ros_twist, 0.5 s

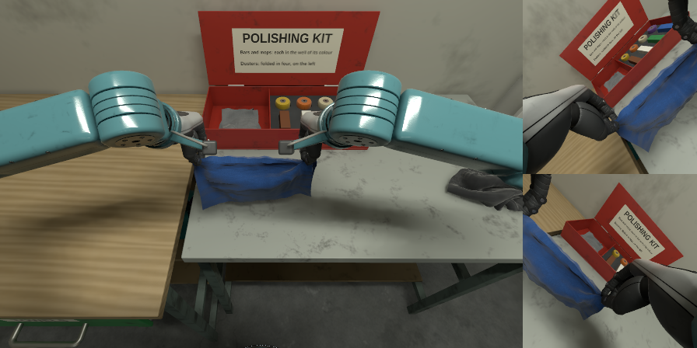R 480 -92 978, 0 0 -100, 100 7 0, 0, tips 15 44 122, 22 57 125, 4 57 124. L 480 127 978, 0 0 -100, -100 6 0, 0, tips 17 -44 122, 21 -57 125, 4 -55 124. Base. Head 0 52. Camera 145 0 1353, 62 0 -78, 0 -100 0

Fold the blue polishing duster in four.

right_twist: {linear: {x: -0.018, y: 0.000, z: -0.005}, angular: {x: 0.00, y: 0.00, z: 0.00}}
right_gripper: {position: 0.000}
right_thumb: {thumb_x: 0.000, thumb_y: 0.000, thumb_z: 0.000}
right_index: {index_x: 0.000, index_y: 0.000, index_z: 0.000}
right_middle: {middle_x: 0.000, middle_y: 0.000, middle_z: 0.000}
left_twist: {linear: {x: -0.017, y: 0.001, z: -0.005}, angular: {x: 0.00, y: 0.00, z: 0.00}}
left_gripper: {position: 0.000}
left_thumb: {thumb_x: 0.000, thumb_y: 0.000, thumb_z: 0.000}
left_index: {index_x: 0.000, index_y: 0.000, index_z: 0.000}
left_middle: {middle_x: 0.000, middle_y: 0.000, middle_z: 0.000}
cmd_vel: {linear: {x: 0.000, y: 0.000}, angular: {z: 0.000}}
head: {pan: 0.00, tilt: 0.00}
